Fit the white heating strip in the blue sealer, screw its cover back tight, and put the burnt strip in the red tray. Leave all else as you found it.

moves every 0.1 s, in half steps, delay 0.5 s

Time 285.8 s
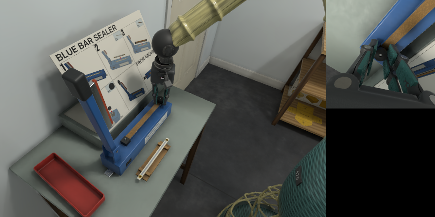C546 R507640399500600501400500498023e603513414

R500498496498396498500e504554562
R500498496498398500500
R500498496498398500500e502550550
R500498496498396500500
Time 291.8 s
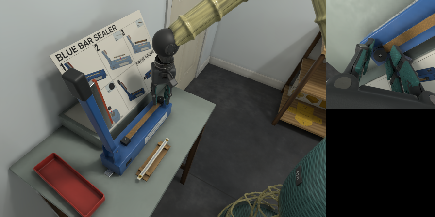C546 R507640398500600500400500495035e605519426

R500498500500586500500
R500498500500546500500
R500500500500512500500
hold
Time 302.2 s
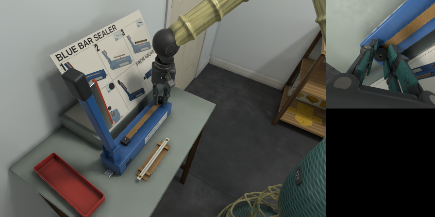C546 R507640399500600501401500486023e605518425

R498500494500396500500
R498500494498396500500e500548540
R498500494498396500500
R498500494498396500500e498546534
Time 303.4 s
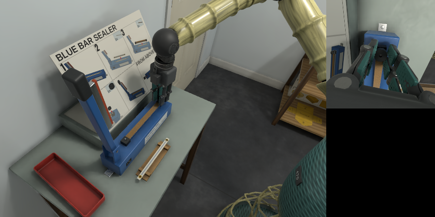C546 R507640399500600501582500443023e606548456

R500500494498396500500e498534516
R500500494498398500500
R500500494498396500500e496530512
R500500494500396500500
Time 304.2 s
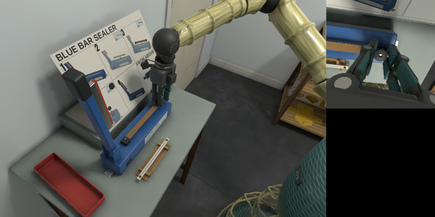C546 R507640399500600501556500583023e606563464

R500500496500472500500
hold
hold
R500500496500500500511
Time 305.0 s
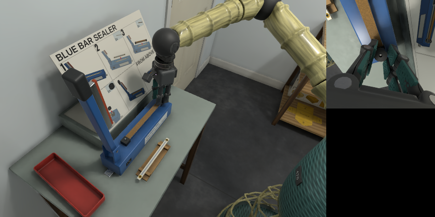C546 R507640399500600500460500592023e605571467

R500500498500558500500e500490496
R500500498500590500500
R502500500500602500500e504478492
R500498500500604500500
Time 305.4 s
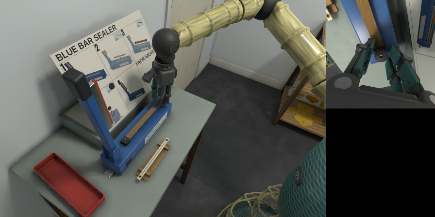C546 R507640398500600500460500591035e605571467

R500498498498602500500e502474490
R500498498500604500500
R500500500500602498500e502474488
R500498500500602498500
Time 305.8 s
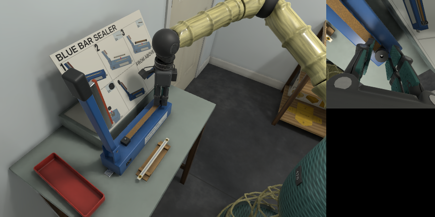C546 R507640398500600500508500600034e605568466

R500500500500604500500e502472486
R500498498500602500500
R500500498500604500500e502470484
R500498500500604500500
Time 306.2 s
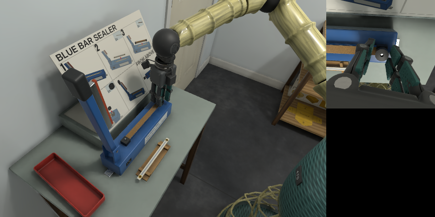C546 R507640398500600500577500564034e606562463

R502500500500604500500e502466480
R500498500500604500500
R500500500500602500500e500464474
R500498500500602498500
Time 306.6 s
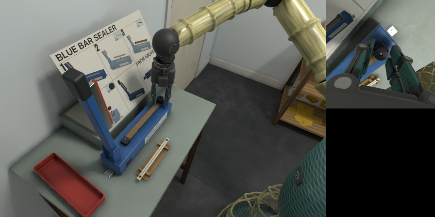C546 R507640398500600500600500490034e606555460

R500498498500602498500e500462470
R500498498500604500500
R500500500500604500500e500458466
R500498500500602500500
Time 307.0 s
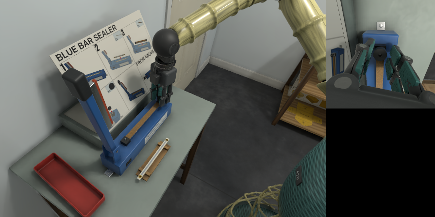C546 R507640398500600500562500421034e607548455

R500500500500602500500e498456458
R500498498500602500500
R500498500500604500500e496454448
R500498500500602500500
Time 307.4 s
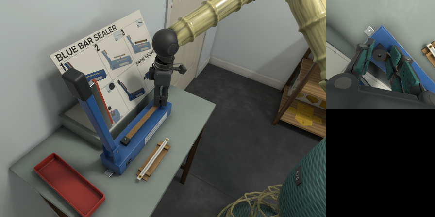C546 R507640398500600500488500401034e607539448

R500500500500604500500e494456440
R500500500500604500500
R500500500500604500500e493458432
R500498498500602498500
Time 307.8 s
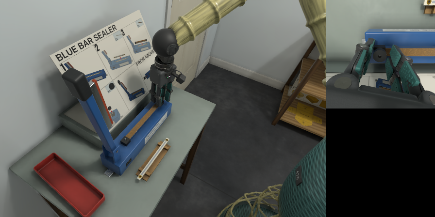C546 R507640398500600500421500439034e606529439

R500498500500602498500e489462422
R500500500500604500500e489466420
R500500500500604500500e489470418
R500498500502586500500
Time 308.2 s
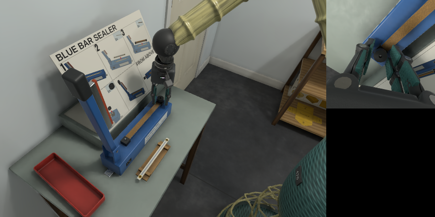C546 R507640398500600500401500515034e605519425

R500498500502544500500
R500500500
hold
R500500500500500500500
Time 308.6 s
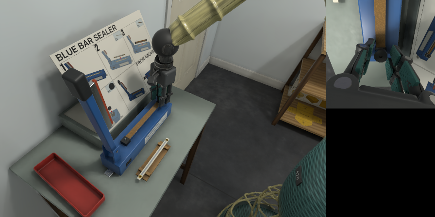C546 R507640398500600499442501581034e603511409

Re502500508
R500500498
hold
R500500500500500500465
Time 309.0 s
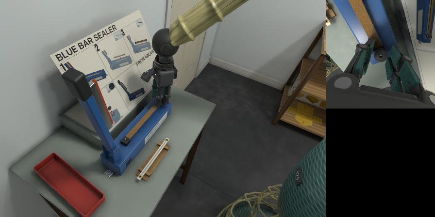C546 R507640399500600500468500595034e601507398

hold
hold
hold
R500498498500492500500e502498496
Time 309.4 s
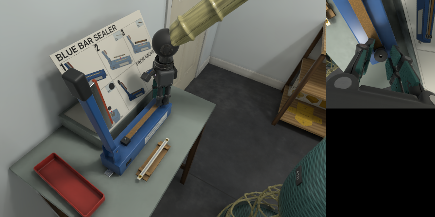C546 R507640398500600500468500595034e601507399

R500494498500478500500e502496488
R500492498500456500500
R500490498500424500500
R502490498500400500500e517522580
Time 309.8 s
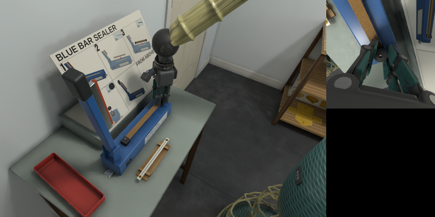C546 R507640398500600500468500595023e601507399

R500490496500392500500e517530592
R500490496498392500500e515536590
R500490498498392500500e515540586
R500490498498392500500e513546584
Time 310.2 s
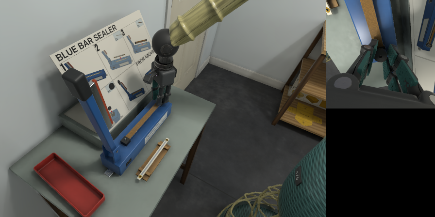C546 R507640398500600500445500584023e601508399

R500490498498392500500e511548580
R500490498498390500500e509550574
R500490496498392500500e507552568
R500490496498394500500e506552560
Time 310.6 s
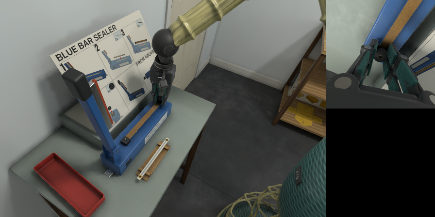C546 R507640398500600501402500518023e604514417

R498490496500392500500e504550556
R498490496500392500500e504548550
R498490496498392500500e504548546
R498490496498394500500e502544540
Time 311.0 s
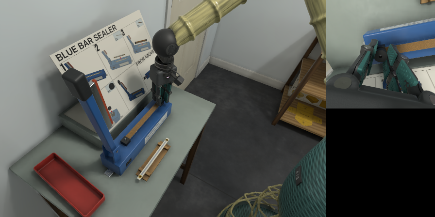C546 R507640399500600501421500439023e606524433

R498490494500392500500e500544536
R498490494498392502500e502544534
R498490494498392502500e502540530
R498490494498392502500e500538528
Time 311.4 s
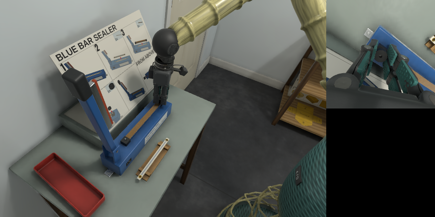C546 R507640399500600501492501400023e607535446

R498490494498394502500e500538526
R498490492498398502500e500536522
R498490492498398500500e500536520
R498490492498396500500e498534518
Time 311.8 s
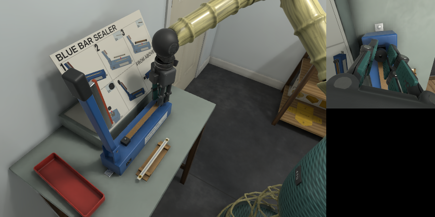C546 R507640399500600501568500427023e607545454

R500490492498396500500e500532518
R500490492498398500500e498530516
R500490492498396500500e498528514
R500490492498398500500e498526512
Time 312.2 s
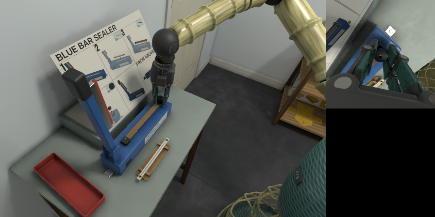C546 R507640399500600501600500498023e606553459

R500490494498398500500e500526512
R500490494498398500500e498526510
R500490494498404500500e496528510
R500490494498410500500e496538514
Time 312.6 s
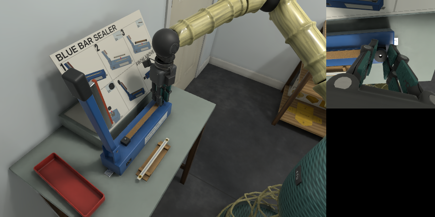C546 R507640399500600501572499570023e606561463

R502490494500426500500e496530510
R500500496500462500500
R500502496
hold
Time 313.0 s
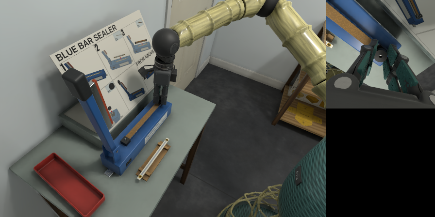C546 R507640399500600500502500600023e605567465

hold
R502486496498508500500
R506472494500518500500
R530470480500536498500
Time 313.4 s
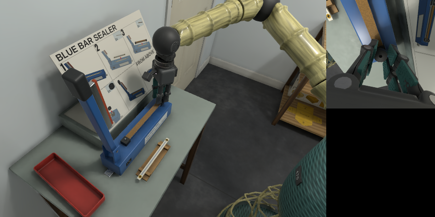C546 R507639399500600500460500592023e605572467

R554480466500554498500e524476504
R574490457500562500500e534476508
R584500451498566498500e534474506
R588512449498572498500e532476504
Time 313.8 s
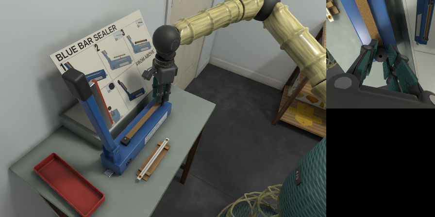C546 R507637399499600500464500593023e605572467

R580526453500574498500e524478502
R562552464500568498500e510492500
R540572476498558498500e496506500
R520582488498546498500e486518502
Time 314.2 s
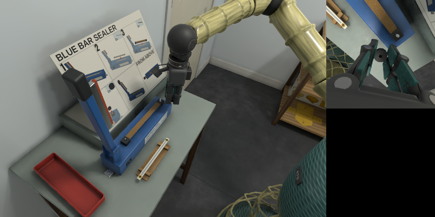C546 R520633391499600500504500600023e610566468

R508580494498538498500e480522500
R502562498500526500500e482522500
R498542500500516502500e490514502
R500528500500508500500e492508500
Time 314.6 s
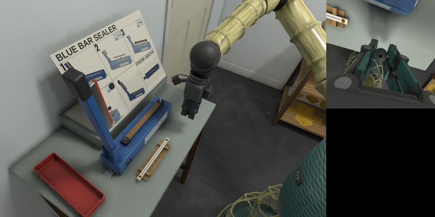C546 R535641382499600501554500584023e615562468

R502520498e494508500
R500512498
hold
hold
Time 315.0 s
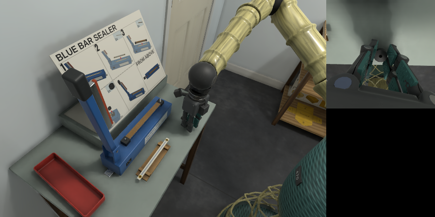C546 R537657381500600500573500568023e612566468

R498502498500500500517
hold
hold
R502500502
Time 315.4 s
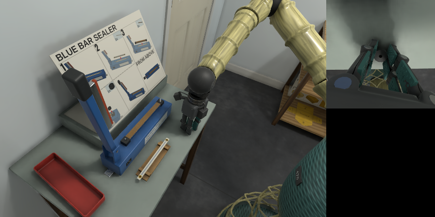C546 R537660381500600500575500566023e610567468

R502488502500502500500
R500466500500506500500
R500438498500518500500e518472498
R500418498500536500500e526460496
